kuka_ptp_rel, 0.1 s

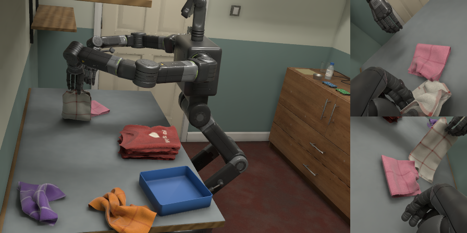R joints 78 55 -77 88 113 -64 -56, 497 -222 88, 1 6 -100, 17 98 6, 20, tips 15 30 125, 21 64 125, 4 64 125, -12 65 122, -27 67 110. L joints 95 30 -86 59 119 -82 -66, 572 150 172, 0 7 -100, 8 99 7, 1, tips 16 -42 122, 21 -59 125, 4 -59 125, -12 -55 122, -27 -57 109. Torso joints 273. Base. Camera 586 1742 784, -26 -88 -40, -96 23 13

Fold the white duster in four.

L: PTP_REL {A1 0.90, A2 -1.55, A3 -0.38, A4 -0.76, A5 0.22, A6 -0.60, A7 0.16}
L: GRIP(0.0)
